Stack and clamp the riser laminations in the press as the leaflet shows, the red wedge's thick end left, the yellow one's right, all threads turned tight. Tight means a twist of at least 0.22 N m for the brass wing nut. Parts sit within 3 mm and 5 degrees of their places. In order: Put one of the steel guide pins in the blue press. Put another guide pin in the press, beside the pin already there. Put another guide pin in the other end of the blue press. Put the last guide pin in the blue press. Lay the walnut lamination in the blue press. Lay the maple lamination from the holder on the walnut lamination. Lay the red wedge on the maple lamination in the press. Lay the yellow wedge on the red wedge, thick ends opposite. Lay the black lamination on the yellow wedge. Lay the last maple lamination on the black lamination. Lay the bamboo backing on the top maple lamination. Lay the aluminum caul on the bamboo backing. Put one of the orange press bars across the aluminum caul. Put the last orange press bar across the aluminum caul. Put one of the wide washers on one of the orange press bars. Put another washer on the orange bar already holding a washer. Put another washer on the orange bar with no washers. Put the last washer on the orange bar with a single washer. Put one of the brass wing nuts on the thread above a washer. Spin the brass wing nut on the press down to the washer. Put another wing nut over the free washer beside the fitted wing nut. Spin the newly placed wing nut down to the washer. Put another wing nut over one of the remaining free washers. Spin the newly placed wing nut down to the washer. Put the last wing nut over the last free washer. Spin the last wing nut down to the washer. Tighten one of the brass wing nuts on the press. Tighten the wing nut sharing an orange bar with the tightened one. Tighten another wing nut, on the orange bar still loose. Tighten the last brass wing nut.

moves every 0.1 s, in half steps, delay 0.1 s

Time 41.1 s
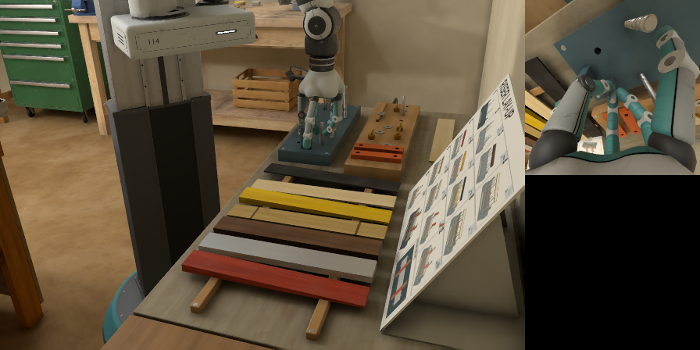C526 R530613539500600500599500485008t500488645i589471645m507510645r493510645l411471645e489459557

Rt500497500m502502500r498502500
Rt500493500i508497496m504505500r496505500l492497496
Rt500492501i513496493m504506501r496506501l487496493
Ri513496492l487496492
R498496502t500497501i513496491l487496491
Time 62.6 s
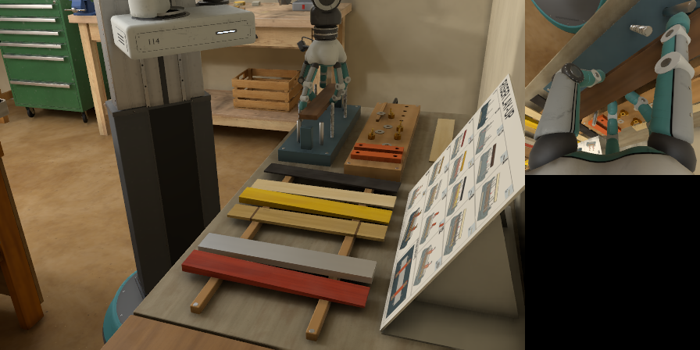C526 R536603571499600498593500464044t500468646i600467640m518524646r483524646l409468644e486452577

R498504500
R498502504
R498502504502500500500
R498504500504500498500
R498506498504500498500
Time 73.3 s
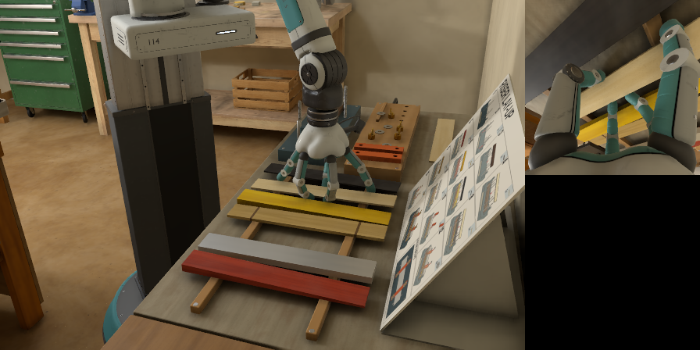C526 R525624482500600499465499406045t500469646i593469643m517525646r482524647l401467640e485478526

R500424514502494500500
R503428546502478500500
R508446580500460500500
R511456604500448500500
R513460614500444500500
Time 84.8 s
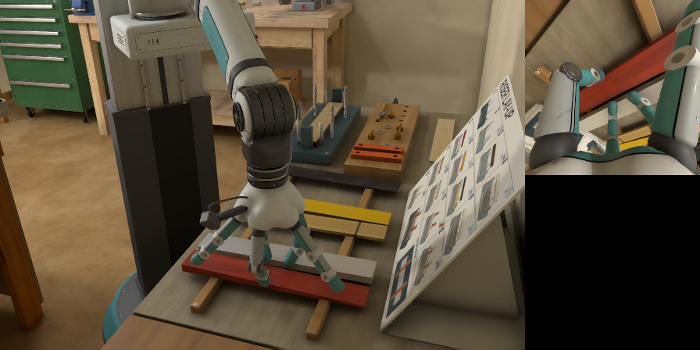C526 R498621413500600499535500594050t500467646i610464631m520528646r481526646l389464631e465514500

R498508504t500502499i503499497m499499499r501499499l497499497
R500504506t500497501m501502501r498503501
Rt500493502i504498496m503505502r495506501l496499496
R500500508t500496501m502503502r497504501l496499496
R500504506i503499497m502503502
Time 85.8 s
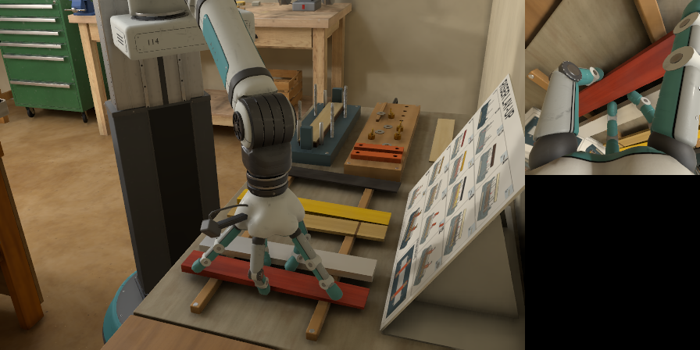C526 R498624413500600500535500594052t500465646i611464631m521527646r480527646l390464632e465517500

Rt500503500i502500498m500502501r501500501l497499497
R500502506t500507500r504496500
Rt500510500r506493500
Rt500501499i502499498m498499499r501499499
Rt500506496i500500499m494494497r503495497l499500499
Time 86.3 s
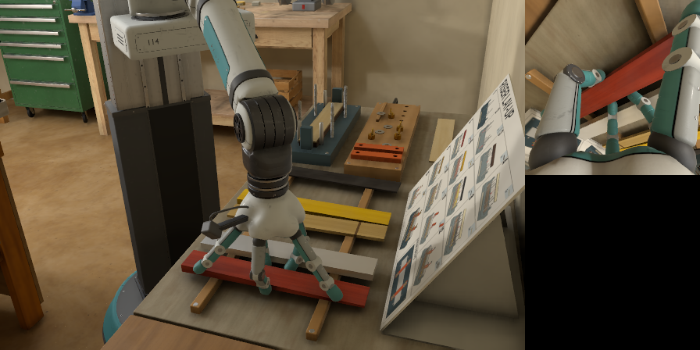C526 R498624414500600500535500594049t500469648i610464631m521527647r482526648l390464632e465517500

Rt500512493i497501502m491489495r506490494l502500502
Rt500517492i494502505m491489495r508488494l505501504
Rt500516493i495502504m494490496r507489495l506502505
Rt500517493i496501503m495489496r507488495l506502505
Rm496489496r506488495l506502504
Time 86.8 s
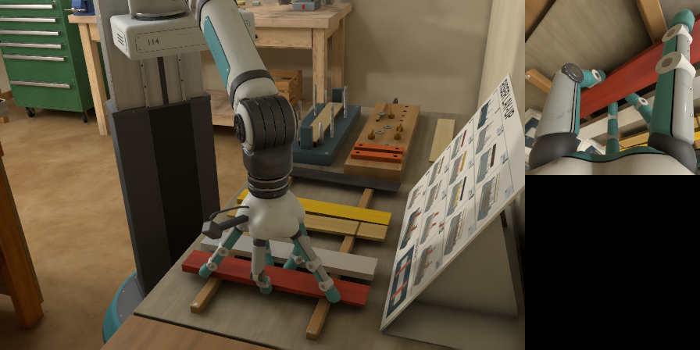C526 R498624414500600500535500594044t500469646i602467639m516525645r483525645l395466636e465517500

Rt500516493i499500501l504501503
hold
Rm497488496r505487495l503501502
Rl501501501
hold
R496490502
R496476502
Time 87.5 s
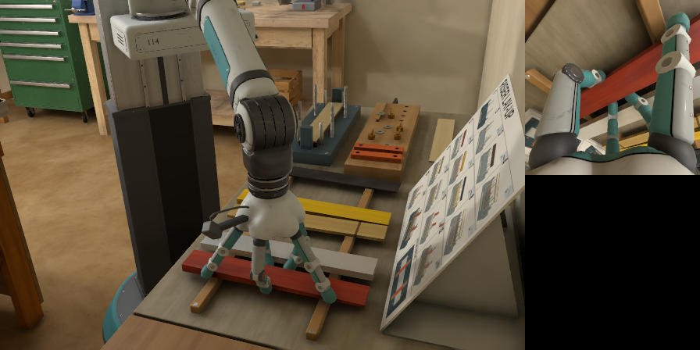C526 R498624414500600500535500594044t500469646i600467640m517525646r483525646l400468640e465516500

R498452502m498488495r504486494
R500426506
R505426526500508500500
R512446558500518500500
R519466587500524500500m499487496r503486495
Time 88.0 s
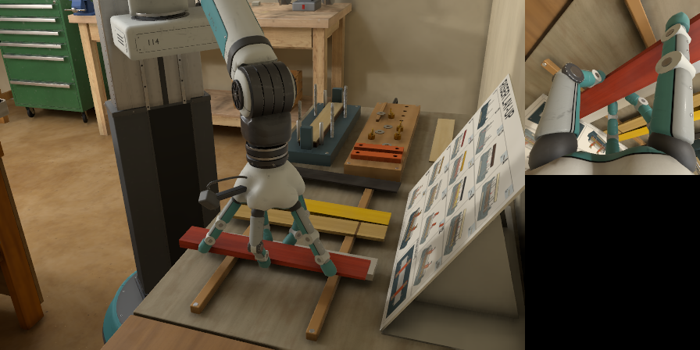C526 R499612416500600499537500593044t500469646i600467640m517525645r483524646l400468640e465503502

R523474605500528500500
R525478615502532500500
R525478617502534500500
R525478617502534500500m499487495r502485494
R524478619502532500500
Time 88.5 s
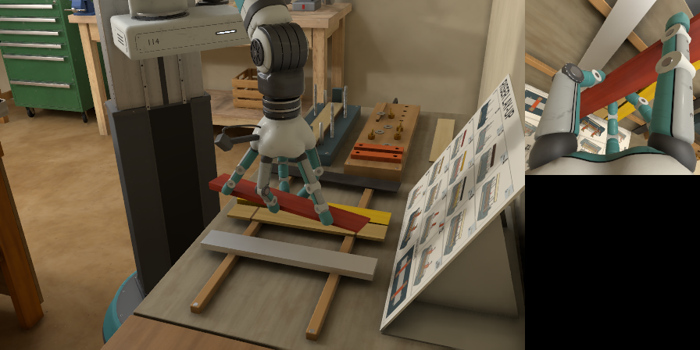C526 R505605444500600499561501579044t500469646i600467640m517524646r483524646l400468640e468477515

R526480619502532500500
R527480617502534500500
R525480617502534500500m500487496r501485495
R525478617502532500500
R525478617502532500500
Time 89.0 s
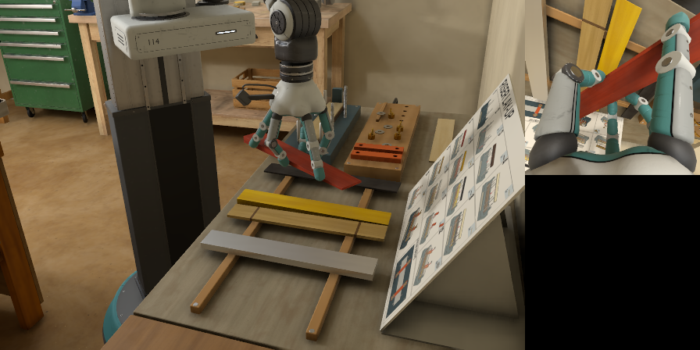C526 R514599480500600499585501553044t500469646i600467640m517524645r482524646l400468640e472458535

R525480617502532500500
R525480617502534498500m501487496
R527480617502534498500
R527480617502532500500
R527484617502532500500
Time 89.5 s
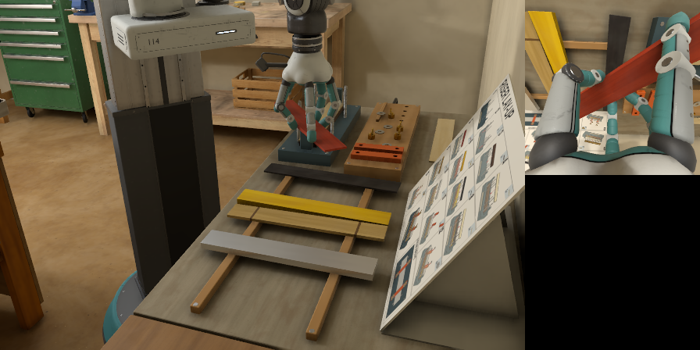C526 R520594509500600499596500527044t500469646i600467640m517524646r482524646l400468640e473451549

R526488619502534500500
R526492619502534500500m502487496r500485495
R526496619502534498500
R526498619502534498500
R525498617502532500500
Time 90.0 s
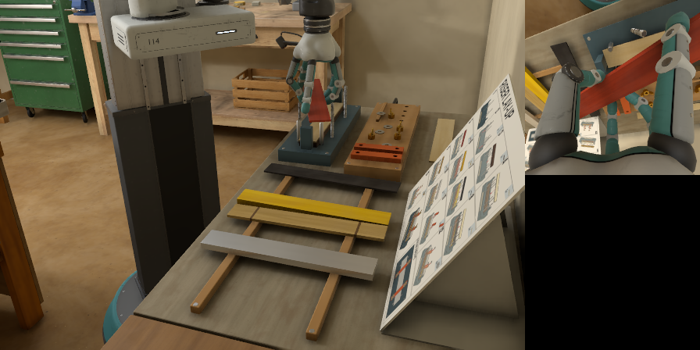C526 R529592544500600499600500492044t500468646i600466640m518524646r482524646l400468640e475446568

R527500611502532500500
R523506601502528498500m503487496r499485495
R518516577502522498500
R510526550502514500500
R507534524502506500500
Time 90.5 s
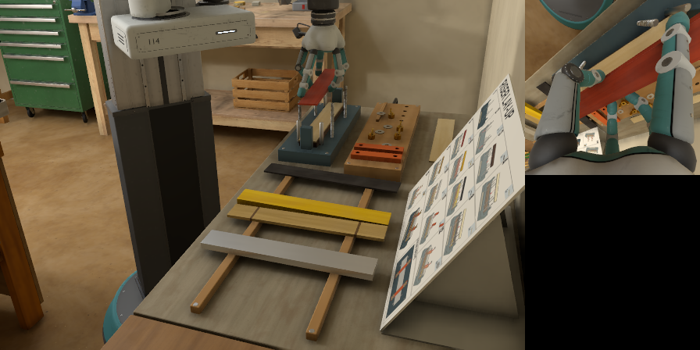C526 R535595570500600499594500467044t500468646i600466640m518524646r482523646l400468640e480447577

R504534506502502498500
R498530500
R496522500t500518492m504487497
R498510500
hold
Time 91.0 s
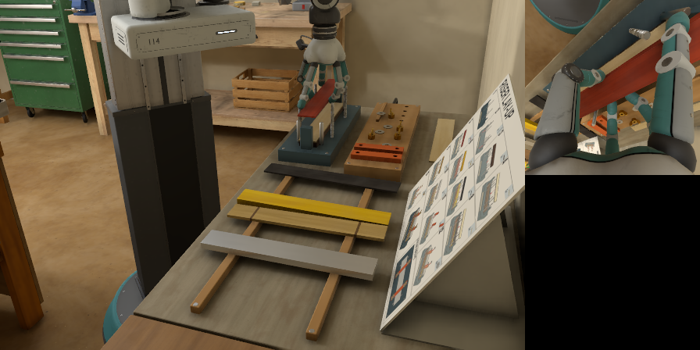C526 R535603572500600499594500465044t500468646i600466640m518524646r482523646l400468640e485451577

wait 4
Rm504487496r498485495
hold
hold
R498500496498500502500
R498504492496500502500
R498508494
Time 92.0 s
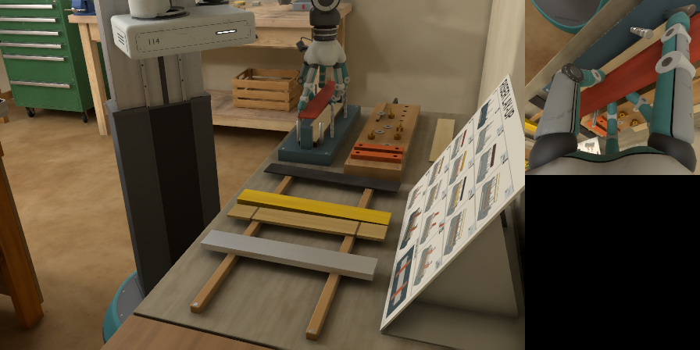C526 R535604571499600498594500465045t500468646i600466640m519524646r482523646l400468640e486452577

R500508498498500500500
R500504502
R498502504
R498502504502500498500
R498504502504500498500
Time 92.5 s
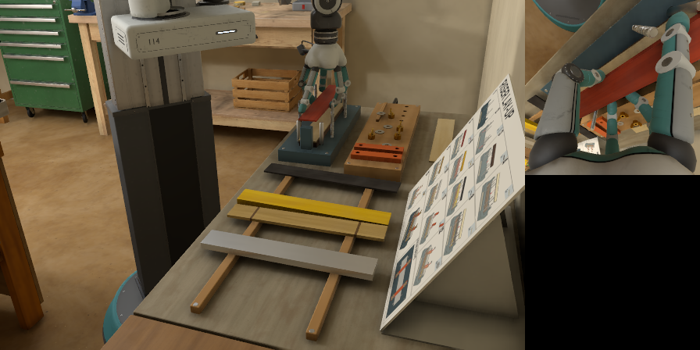C526 R536606571499600497594500465045t500468646i600466640m519524646r482523646l400468640e488453577

R498506498504500498500
R498506498504500498500
R498506500
R496506500
hold
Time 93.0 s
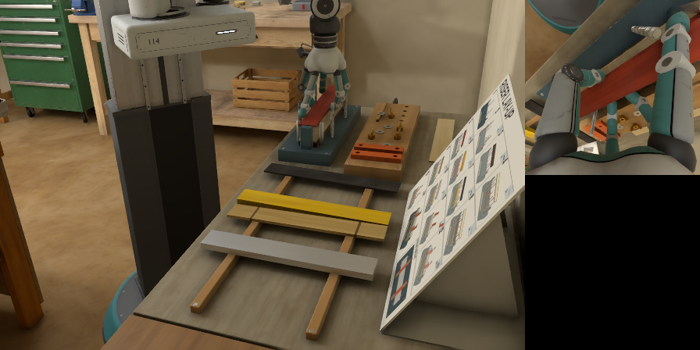C526 R536608571500600500594500465045t500468646i600466640m519524646r482523646l400468640e489454576

hold
R498498500
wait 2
R498510500
R498522500
R498528500
R498528500
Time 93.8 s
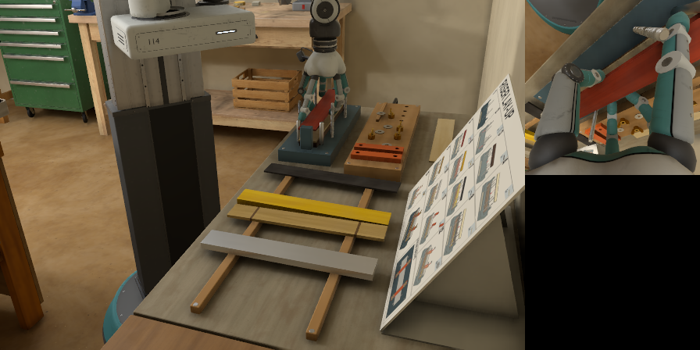C526 R536612571500600500594500465045t500468646i600466640m519524646r482523646l400468640e493457576

R496522500
R496514500
R498506500
hold
hold
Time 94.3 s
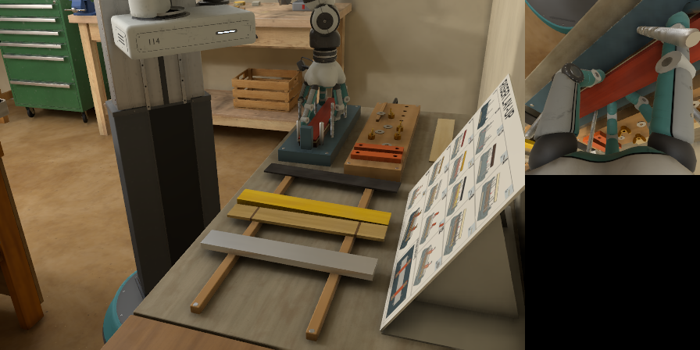C526 R536616571500600500594500465045t500468646i600466640m519524646r482523646l400468640e495460575

Rt500514494m500493498r502492497l499500499
Rt500505498m501497499r499496499l501500500
Rt500499500i500499500m501500500r499500500l499500500
Ri500499500m501500500r499500500
Rt500499500i500501500m501500500r499500500l498500499
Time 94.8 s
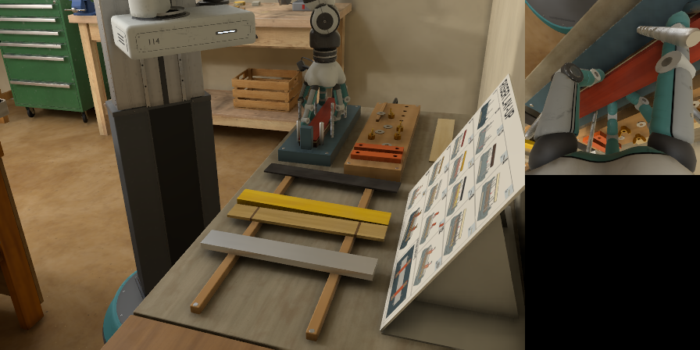C526 R536616571500600500594500465047t500467646i600466639m519525646r482525646l402467641e495460575

Rt500499500i500501500m501500500r499500500l500501500
Rt500497500m502502500r497502500l499500500
Rt500493500i505499497m505506500r494506500l496499497
Rt500494500i509498493m505507500r494507500l492497493
Rt500497500i509498493m503505500r497505500l495498496
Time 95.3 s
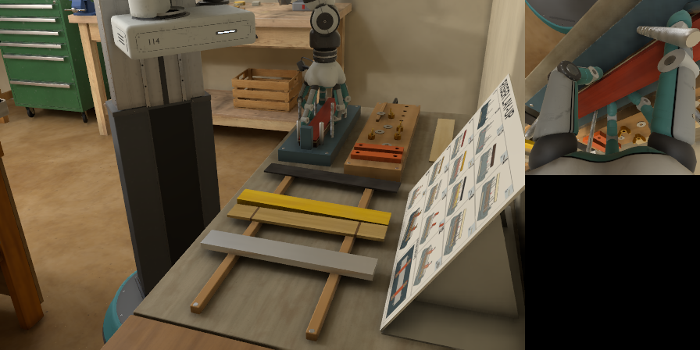C526 R536616571500600500594500465060t500460647i604465637m523530646r477530646l399467639e495460575

Ri504499496l489496491
Ri504499497
R498496500i505499495
R498482500
R498464500l497499497
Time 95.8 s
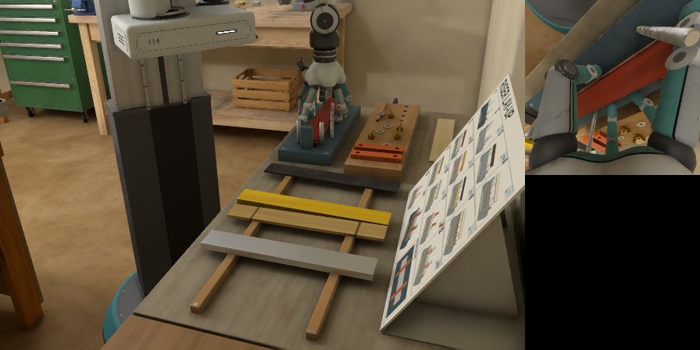C526 R536615571500600500594500465064t500460647i611464631m524532646r476532646l390464631e494459575

R496444498
R494432492502504500500
R493420472502512500500l497499497
R492418448500522500500
R486442418500536500500
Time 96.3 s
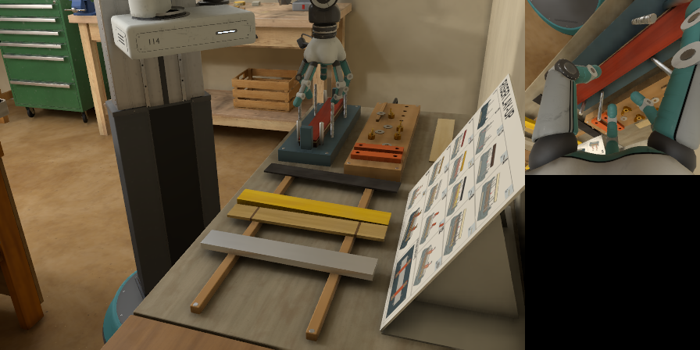C526 R535598567501600501591500459064t500460647i612463629m524532646r476532646l389464631e483450575

R481472391500548502500
R480500379500554502500
R480520377498554502500
R480528377498554500500
R478530379498554500500
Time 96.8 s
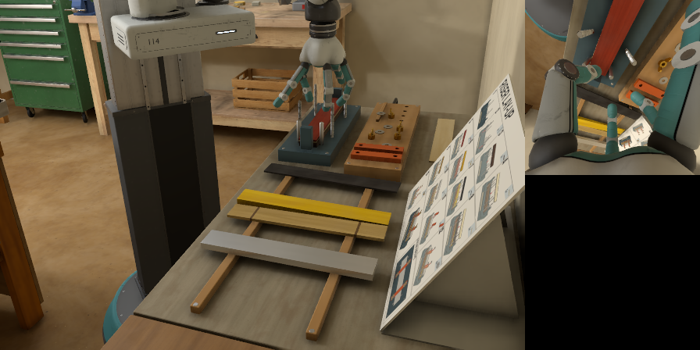C526 R530596537500600501563501423064t500460647i612464629m524532646r476532646l388463630e477448563

R478532379498552500500
R480534379498552502500
R480534381498554502500
R480534381498554500500
R478534381498552500500
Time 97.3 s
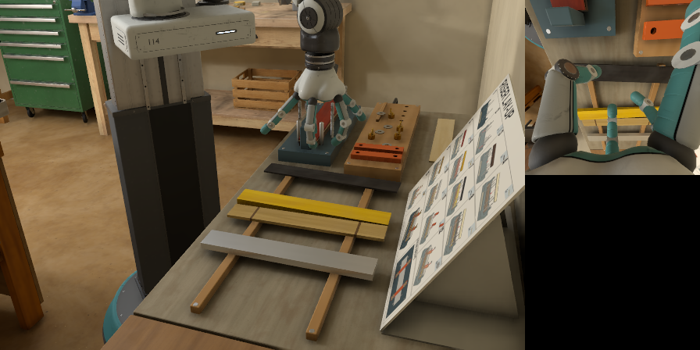C526 R525606500500600501513501401064t500460647i612464629m524532646r476532646l388463630e480460540

R478534381498552500500
R481532389498548500500
R483528403498542500500
R486524426498534500500
R490522448498524500500
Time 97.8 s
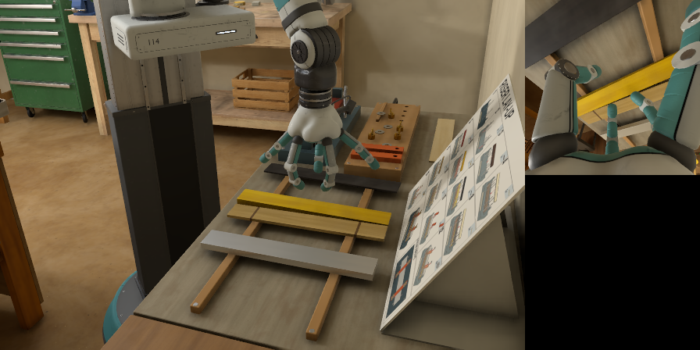C526 R520613474500600501473501404064t500460647i612464629m524532646r476532646l388463630e479472526

R493522472498512500500
R496522490498504500500
R498512498
hold
hold
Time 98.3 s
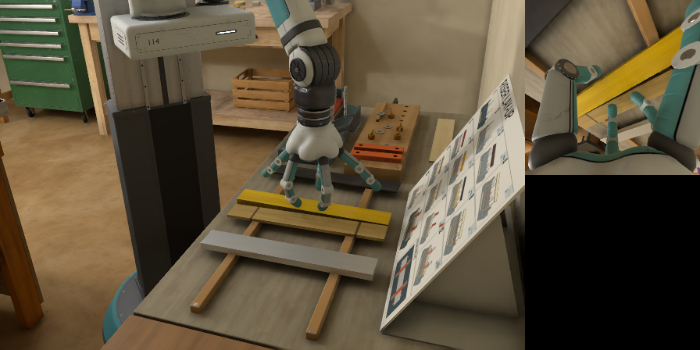C526 R520619468500600501465500406064t500460647i612464629m524532646r476532646l388463630e479478521

hold
hold
R496486500
R496472500
R496448498
R494432496498502500500
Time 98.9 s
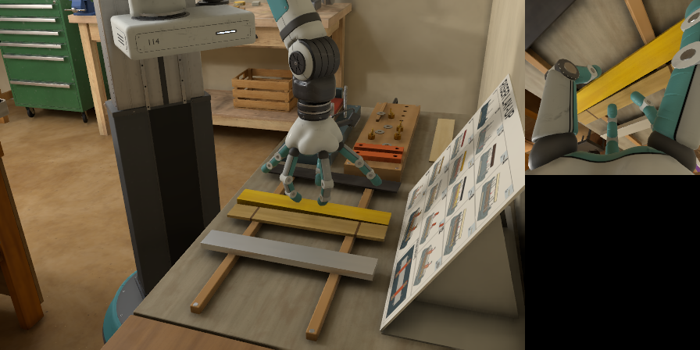C526 R519615468500600500465500406064t500460647i612464629m524532646r476532646l388463630e478476522

R494430494
R494440496500500500500
R496458496
R496474498
R496486500
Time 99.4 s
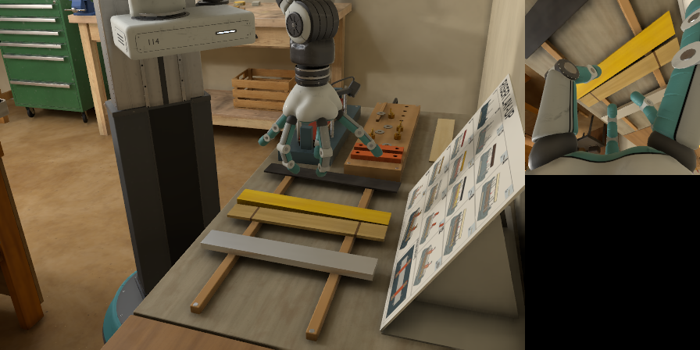C526 R519599466500600499465499406064t500460647i612464629m524532646r476532646l388463630e474467527

hold
hold
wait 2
R498486500
R502476496498500498500
R515488472492500490500
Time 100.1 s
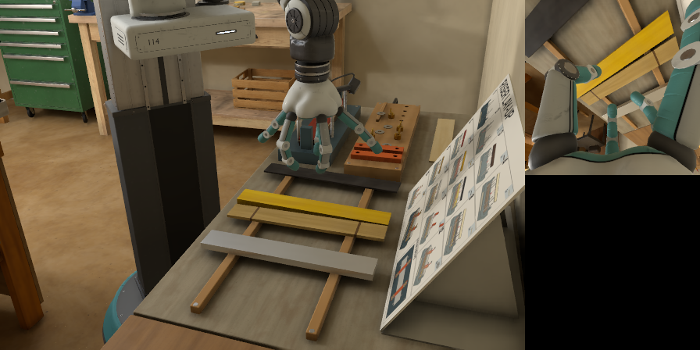C526 R519598466500600500465500406064t500460647i612464629m524532646r476532646l388463630e474466527

R528508447487500482500
R536526431483500477500
R538534429481500477500
R532532439483500479500
R523526453487500482500
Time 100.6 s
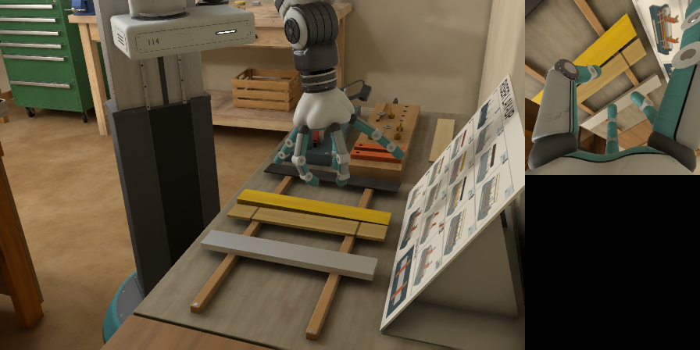C526 R527601452515598488464494407064t500460647i612464629m524532646r476532646l388463630e474472523

R515526470490500488500
R506528484494500494500
R502524492
R498518498498500498500
R498508500
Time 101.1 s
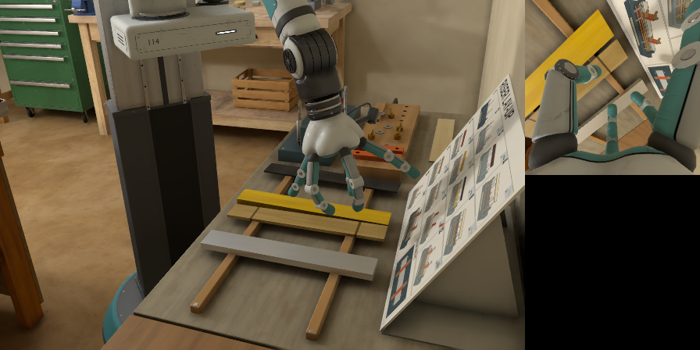C526 R532609444524595481463490407064t500460647i612464629m524532646r476532646l388463630e476480518

R498502502
hold
hold
hold
R496510502
R494522502
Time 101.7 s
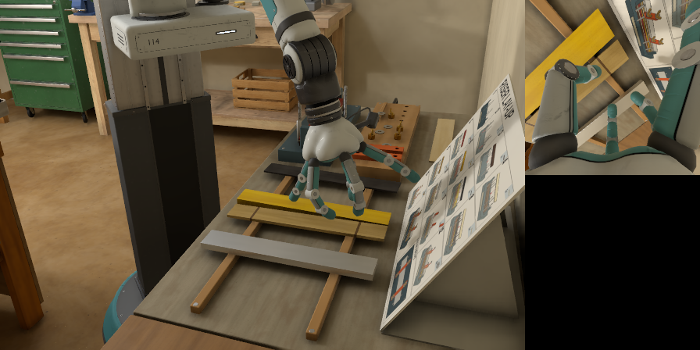C526 R532610444524595480463490408064t500460647i612464629m524532646r476532646l388463630e476480518

R496526502
R498522502
R500514508
R504506514
R505500520
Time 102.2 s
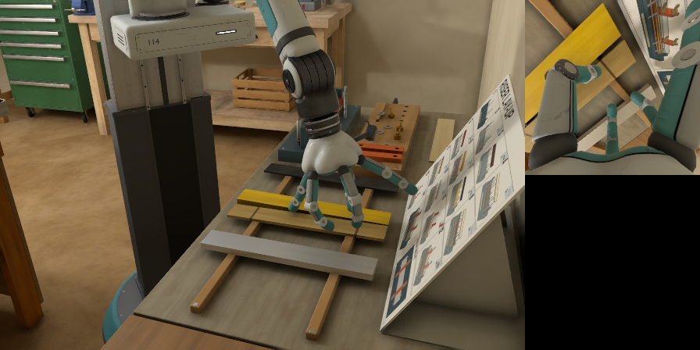C526 R532617445524595480463490408064t500460647i612464629m524532646r476532646l388463630e477483516

R505500522l499500499
R503498520
R504496516l499499498
R500486508
R498474502
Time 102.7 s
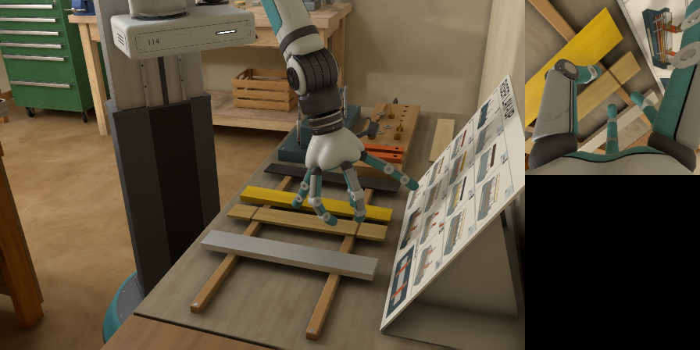C526 R534617450524595480463490407064t500460647i612464629m524532646r476532646l389464631e478481518

R496468498l497499497
R496472498l498500498
R496482498
hold
Rl498499498
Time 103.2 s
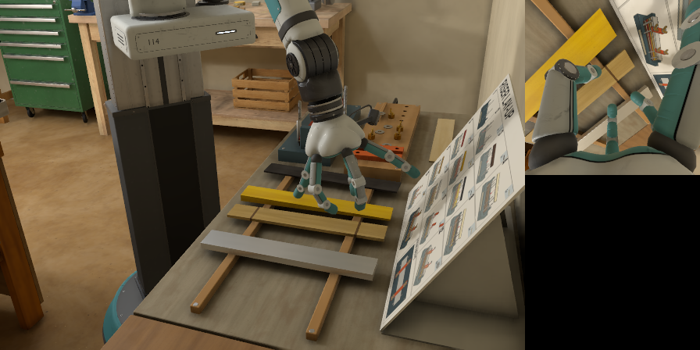C526 R534611449524595480463490408064t500460647i612464629m524532646r476532646l392465633e477478520

hold
R498496502l498499498
R496482504
R494472510502500502500
R477486535510500510500
R462510563517498521500
